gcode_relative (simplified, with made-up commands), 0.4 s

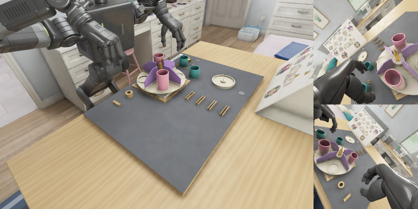R 368 -202 1077, 0 0 -100, 91 41 0, 15, tips 15 32 124, 24 62 125, 7 62 126, -10 41 66, -21 39 59. L 379 125 1027, 1 3 -100, -100 -5 -1, 67, tips 15 -5 124, 24 -88 126, 6 -88 126, -10 -40 64, -21 -38 58. Base. Camera 839 -500 1341, -51 55 -66, 76 65 -5

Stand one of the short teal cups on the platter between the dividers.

T1 G91 G1 X-0.4 Y0.2 Z0.1 A0.0 B0.0 C0.0 S15.8
T2 G91 G1 X11.9 Y50.1 Z-29.6 A-1.3 B0.3 C-30.8 S66.6
T2 M100 (ring) 0.0 -0.3 1.0
T2 M100 (little) -0.5 -1.1 0.9
